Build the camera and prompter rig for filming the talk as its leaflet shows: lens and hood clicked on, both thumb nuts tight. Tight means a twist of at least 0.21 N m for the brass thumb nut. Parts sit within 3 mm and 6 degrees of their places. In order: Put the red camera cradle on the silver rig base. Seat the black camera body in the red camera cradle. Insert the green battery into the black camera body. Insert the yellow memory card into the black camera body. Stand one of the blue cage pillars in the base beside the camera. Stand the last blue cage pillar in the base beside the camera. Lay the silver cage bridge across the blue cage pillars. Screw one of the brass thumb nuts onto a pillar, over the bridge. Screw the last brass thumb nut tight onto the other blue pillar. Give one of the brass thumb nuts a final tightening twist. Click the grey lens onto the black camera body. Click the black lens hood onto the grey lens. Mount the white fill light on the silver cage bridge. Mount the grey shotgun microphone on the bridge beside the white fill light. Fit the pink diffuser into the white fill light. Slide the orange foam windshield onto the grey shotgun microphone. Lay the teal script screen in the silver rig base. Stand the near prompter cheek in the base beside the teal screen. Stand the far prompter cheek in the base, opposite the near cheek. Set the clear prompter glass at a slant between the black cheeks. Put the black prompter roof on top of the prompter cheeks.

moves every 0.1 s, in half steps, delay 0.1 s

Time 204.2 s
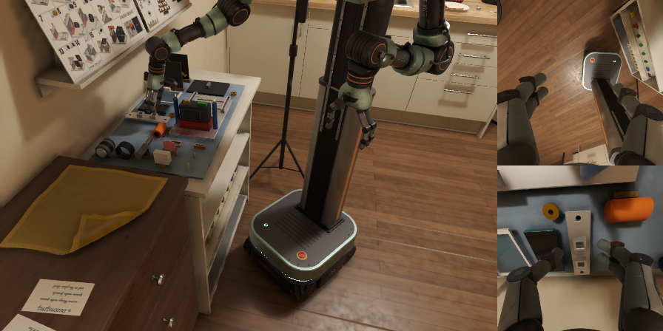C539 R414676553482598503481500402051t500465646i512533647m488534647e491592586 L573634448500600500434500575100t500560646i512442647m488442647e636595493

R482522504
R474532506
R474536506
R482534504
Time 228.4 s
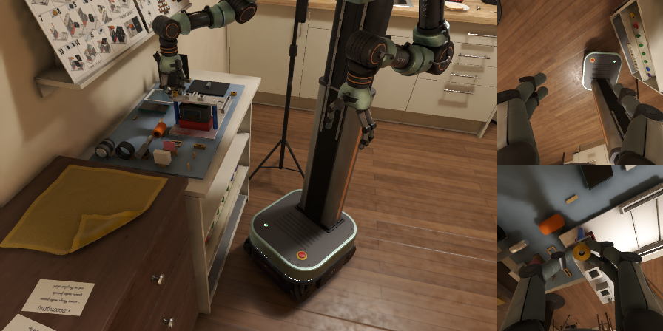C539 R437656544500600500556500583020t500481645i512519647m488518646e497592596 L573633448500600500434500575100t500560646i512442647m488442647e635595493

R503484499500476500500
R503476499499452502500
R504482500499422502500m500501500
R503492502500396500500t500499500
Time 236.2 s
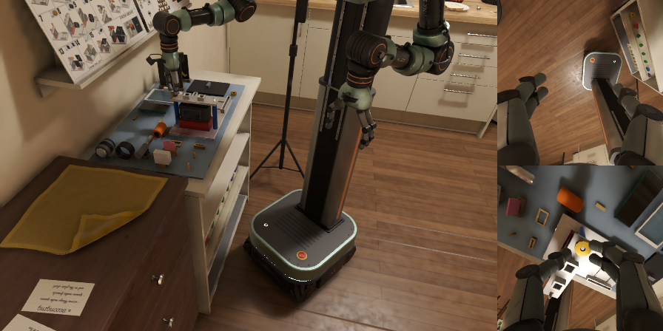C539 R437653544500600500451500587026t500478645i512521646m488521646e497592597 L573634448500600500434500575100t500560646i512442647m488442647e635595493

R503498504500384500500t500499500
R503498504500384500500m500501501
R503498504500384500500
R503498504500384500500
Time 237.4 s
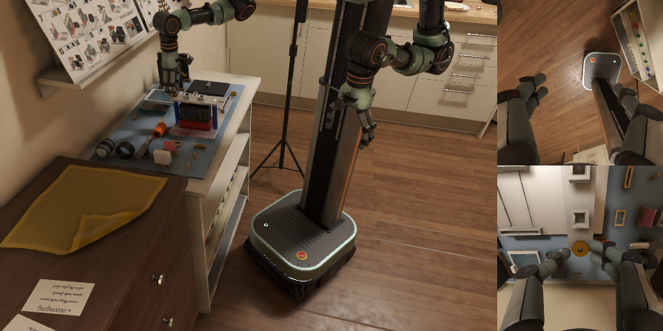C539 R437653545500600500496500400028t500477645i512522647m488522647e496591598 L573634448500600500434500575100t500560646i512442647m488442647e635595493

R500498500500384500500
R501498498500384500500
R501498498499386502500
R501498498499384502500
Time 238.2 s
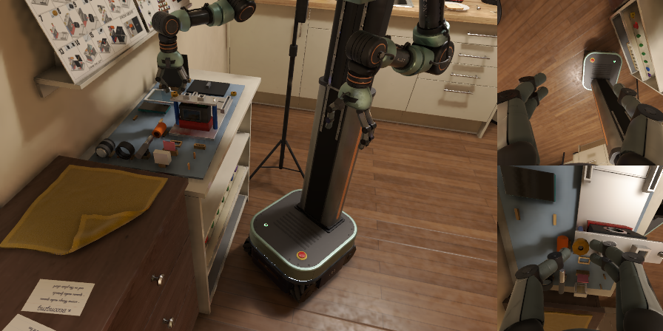C539 R437653544500600500599500511028t500477645i512522647m488522647e496591597 L573634448500600500434500575100t500560646i512442647m488442647e635595493

R503512499500432500500t500504499i500496499m500496499
R502522501500474500500t500515495i500488496m500487496
R502518501t500503499i500497499m500497499
R503506499499504502500t500503499i500495499m500497499
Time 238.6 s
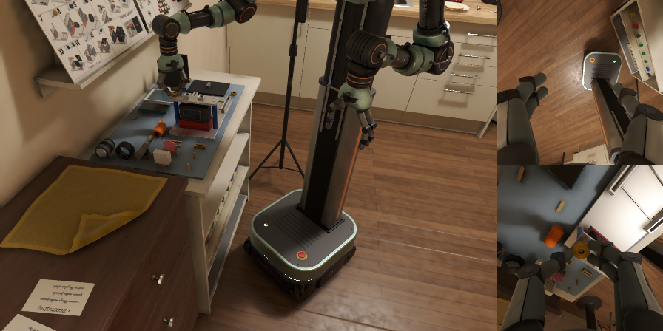C539 R437656544500600500586500551019t500482644i512519646m488517646e497592595 L573633448500600500434500575100t500560646i512442647m488442647e635595493

R502506501500526500500t500504499i500493498m500497499
R501504503500552500500m500496499
R501502503500582500500t500507498i500492498
R501502503500604500500m500496499
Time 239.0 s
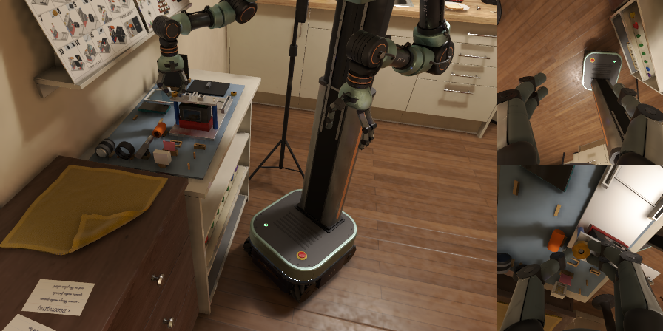C539 R437656544500600500596500527019t500481644i512518646m488516646e497592595 L573634448500600500434500575100t500560646i512442647m488442647e635595493

R503502504500614500500t500508498i500491498m500495499
R503502504500616500500t500509497
R504502505498616499500t500510496i500491497
R505502503498616499500t500512496i500490497m500495498
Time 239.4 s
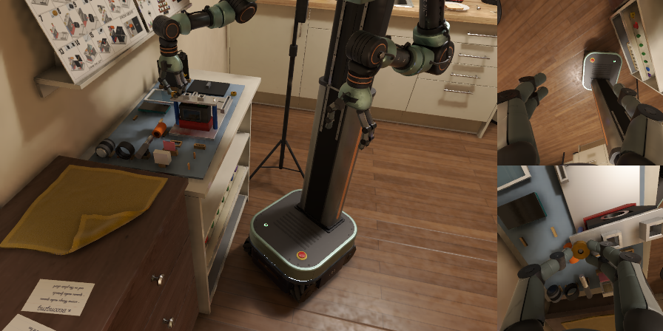C539 R436656544500600500585500448018t500481645i512518646m488515646e497592596 L573634448500600500434500575100t500560646i512442647m488442647e635595493

R507502504500618500500m500494498
R508502502500618500500t500513495i500489496
R509502500498618499500m500494498
R509502500498616499500
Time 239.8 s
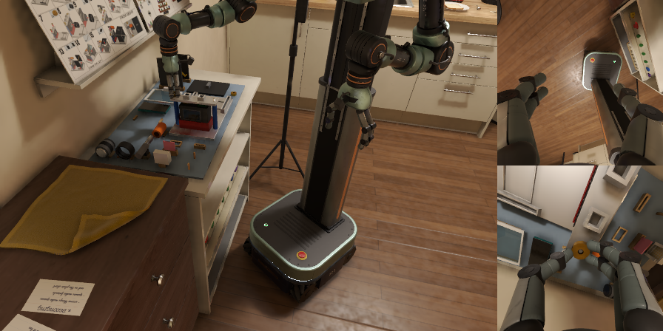C539 R436656545499600500506500400018t500481645i512517646m488515645e497592597 L573634448500600500434500575100t500560646i512442647m488442647e635595493

R510502499499616497500i500490497
R510502499499618497500
R511502497500616500500
R510502494500616500500
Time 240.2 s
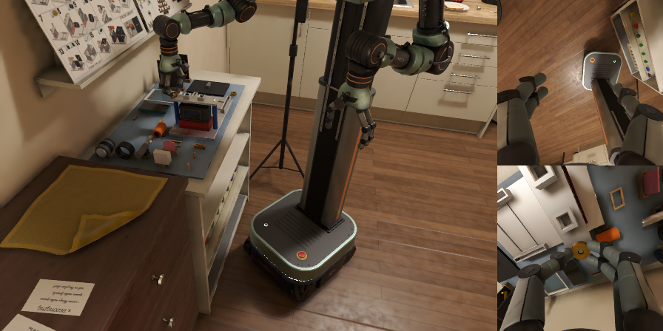C539 R437656545500600500438500422018t500482644i512518646m488515646e497592597 L573633449500600500434500575100t500560646i512442647m488442647e635595493

R508502493498616499500
R508502493498618499500
R507502492498618499500
R505502491498618499500i500488496m500493498
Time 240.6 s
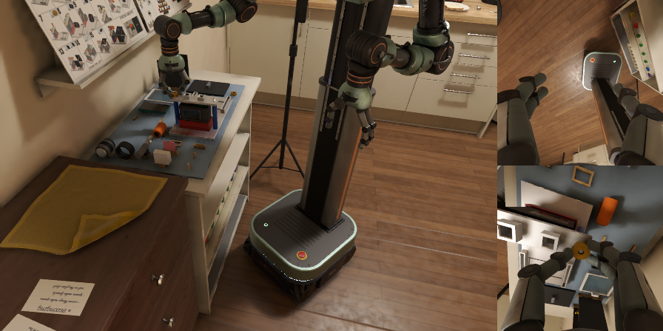C539 R437656545500600500400500495018t500482644i512518646m488516646e498592597 L573633449500600500434500575100t500560646i512442647m488442647e635595493

R505502491500616500500
R503502490500616500500
R500502491498618499500
R499502493497616501500
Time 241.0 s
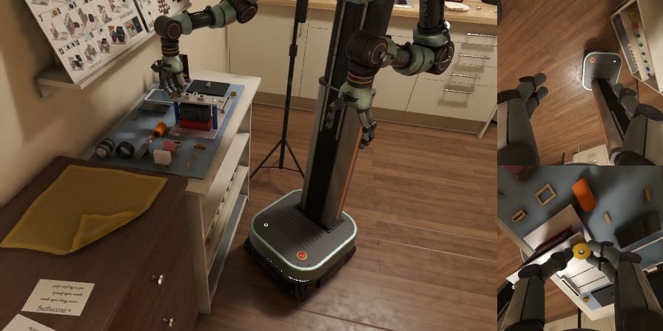C539 R438656545500600500438500579018t500482644i512518646m488516646e498592596 L574633449500600500434500575100t500560646i512442647m488442647e635595493

R498502495500614500500
R498502495500616500500
R497502496500614500500
R497502496499580502500
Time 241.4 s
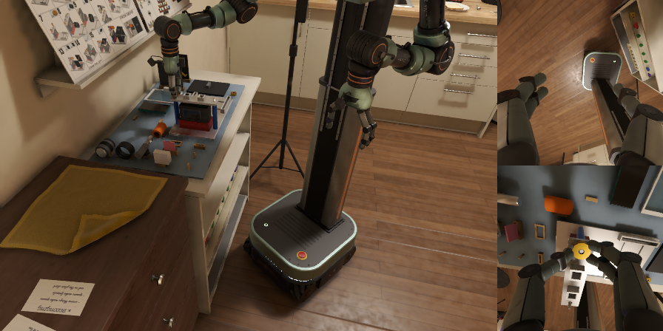C539 R438656544500600500517500599018t500483644i512518646m488516646e498592595 L574633448500600500434500575100t500560646i512442647m488442647e635595493

R499502497500532500500
hold
R498502499498502499500
hold
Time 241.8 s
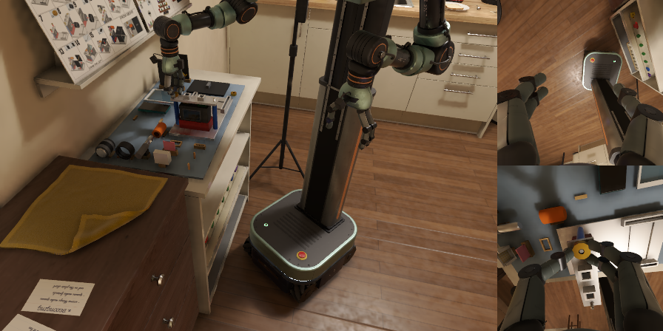C539 R437656544500600500530500595018t500483644i512519646m488516646e497592595 L574633448500600500434500575100t500560646i512442647m488442647e635595493

hold
R498500499t500509497i500489496m500494498
Rt500504499i500495499m500497499
R498498499t500499500i500501500m500501500
R500494500499498502500t500498500i500502500m500502500
R501486498499478502500
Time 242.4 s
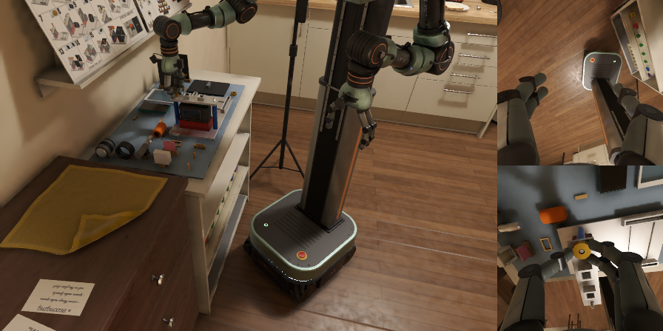C539 R437656544500600500530500596021t500481645i512521647m488518646e497592596 L573634448500600500434500575100t500560646i512442647m488442647e635595493

R501476498500452500500m500501500
R503480499500420500500
R503492502500394500500t500499500m500502500
R505498503500384500500t500498500
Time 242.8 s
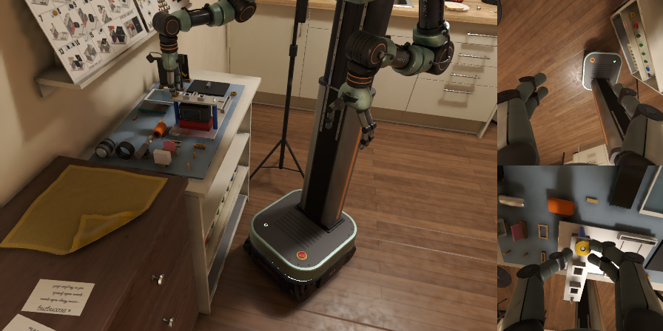C539 R437653544500600500486500599022t500480644i512521646m488519646e497592596 L573633448500600500434500575100t500560646i512442647m488442647e635595493

R503498502500382500500t500498501i500501500m500502500
R503498502500382500500t500498501
R503498504500380500500m500501500
R503498504500384500500
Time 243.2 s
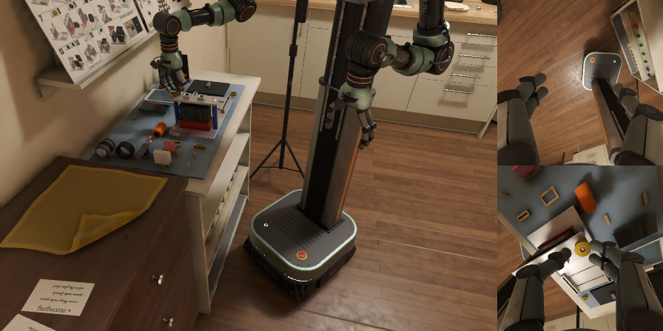C539 R438653544500600500410500543026t500478645i512522646m488521646e497591597 L573633448500600500434500575100t500560646i512442647m488442647e635595493

R503498502500384500500
R502498501500382500500
R501498503500382500500
R501498503499384502500
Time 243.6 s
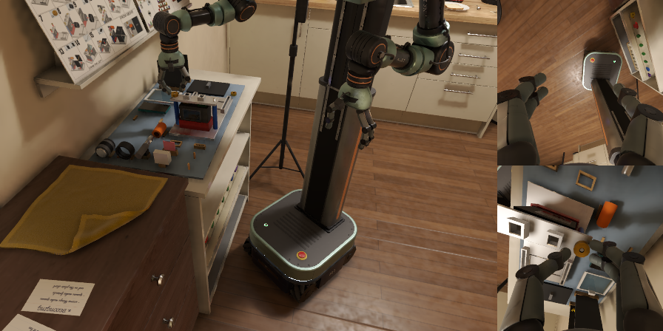C539 R438653544500600500405500469027t500478645i512522646m488521646e497591597 L573634448500600500434500575100t500560646i512442647m488442647e635595493

R501500503499380502500
R501500503500382500500
R502498501500384500500
R500496500500384500500
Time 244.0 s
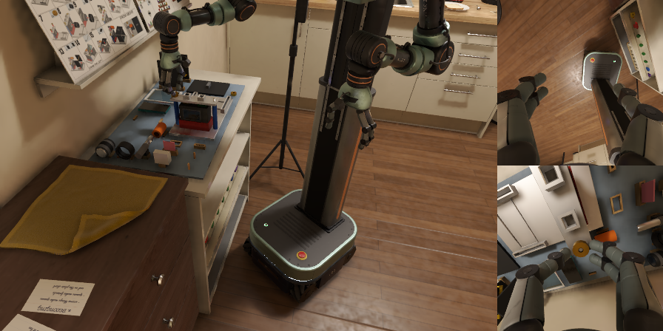C539 R437653545500600500462500407027t500478645i512522646m488521646e497591598 L573633448500600500434500575100t500560646i512442647m488442647e635595493

R500498500500390500500
R500498500500430500500
R501498498500474500500
R503498499
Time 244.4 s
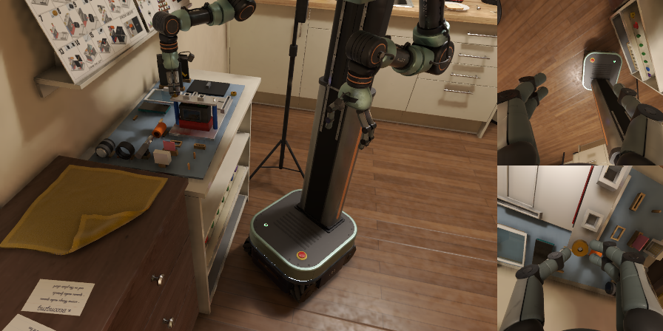C539 R437653545500600500525500403027t500478645i512522646m488521646e496591598 L573634448500600500434500575100t500560646i512442647m488442647e635595493

hold
hold
hold
R498514503t500505500i500495500m500496500
R494528506
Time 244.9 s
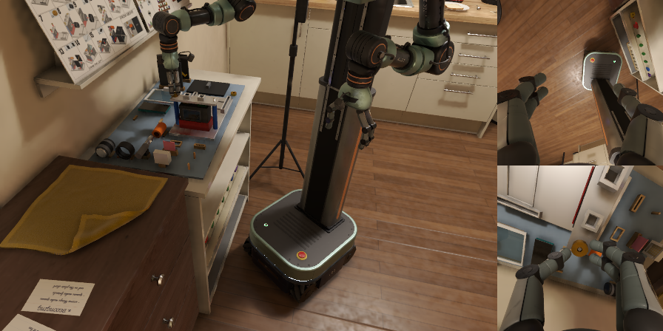C539 R437654545500600500525500403025t500479645i512521646m488521646e496591597 L573634448500600500434500575100t500560646i512442647m488442647e635595493

R496520503t500505500
R499506502499504502500t500501500i500499500m500501500
R502500501499524502500t500513495i500489496m500492497
R501500503500550500500t500525487i500480491m500481492
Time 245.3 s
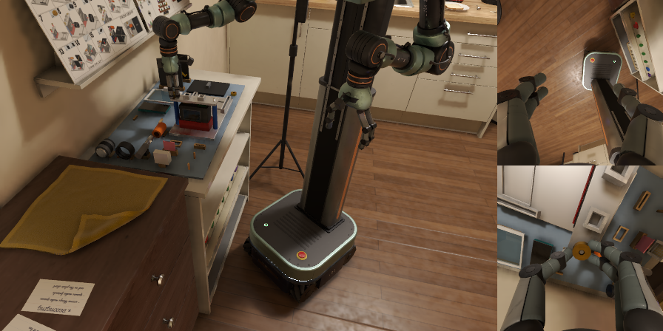C539 R436657545500600499522499402021t500481646i512519647m488519646e497592596 L573634448500600500434500575100t500560646i512442647m488442647e635595493

R501500503500580500500t500533480i500472487m500474488
R502500501500604500500t500531482m500477490
R502498501500612500500
R502498501500616500500
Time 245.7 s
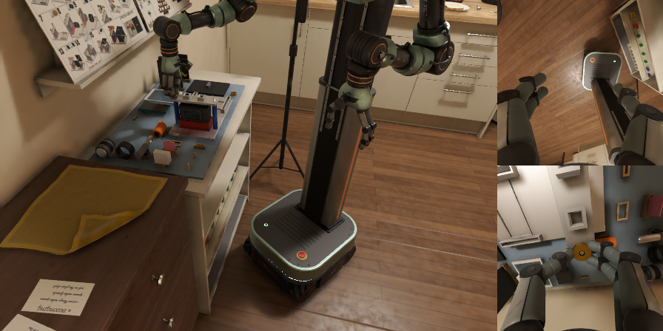C539 R437657545500600499452499412015t500484644i512518646m488515645e497592597 L573633448500600500434500575100t500560646i512442647m488442647e635595493

R502498501502616501500
R502498501502614501500
R503498499500616500500
R503498499499616502500
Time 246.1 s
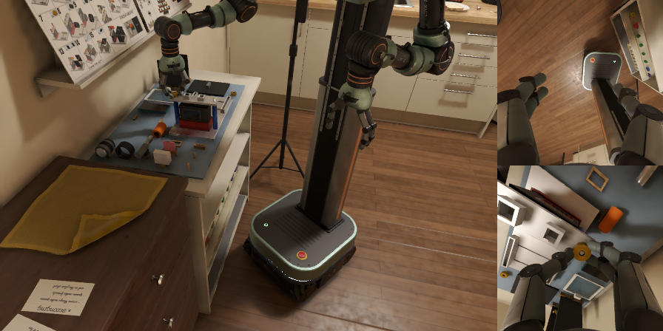C539 R437657545500600500405500469015t500484644i512517646m488515645e498592597 L573634448500600500434500575100t500560646i512442647m488442647e635595493

R502498501499586502500
R500498500500540500500
R499498502
hold
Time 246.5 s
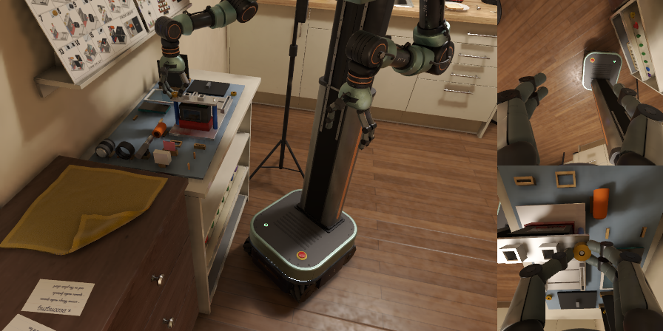C539 R438657545499600500402500517015t500484644i512517646m488515645e498592597 L573634448500600500434500575100t500560646i512442647m488442647e635595493

hold
R501498503500516500500
R501498503500534500500
R500498500500552500500
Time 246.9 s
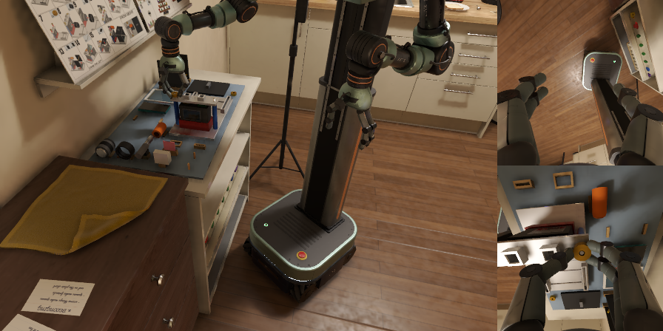C539 R438657545500600500404500529015t500484644i512518646m488515645e498592597 L573634448500600500434500575100t500560646i512442647m488442647e635595493

R500498500502562501500
R502498501502544501500
R501498503
hold
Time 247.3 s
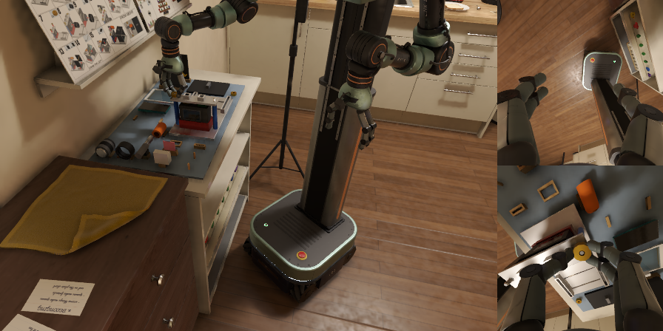C539 R438657545500600501417499556015t500484644i512518646m488515645e498592596 L573634448500600500434500575100t500560646i512442647m488442647e635595493

hold
R501498503499516502500
R501498503499534502500
R500498500500552500500
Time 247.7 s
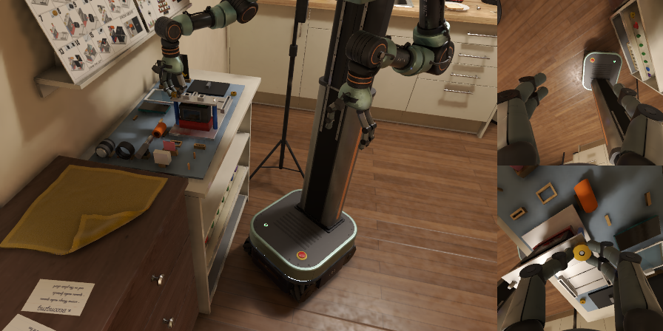C539 R438657545499600500424499565015t500484644i512518646m488515645e498592596 L573634448500600500434500575100t500560646i512442647m488442647e635595493

R500498500500562500500
R501498503500544500500
R501498503
hold
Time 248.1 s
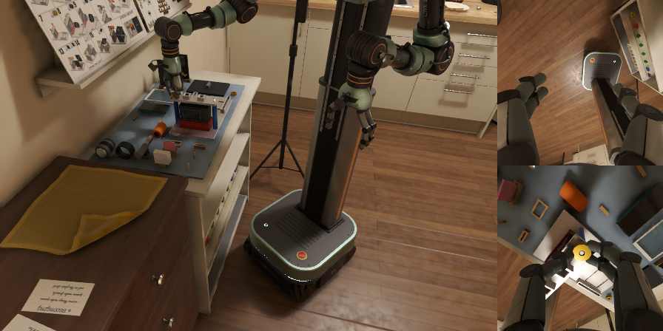C539 R438657544500600500447500585015t500484644i512517646m488515645e498592596 L573634448500600500434500575100t500560646i512442647m488442647e635595493

hold
R501498503500516500500
R501498503500534500500
R502498501500552500500
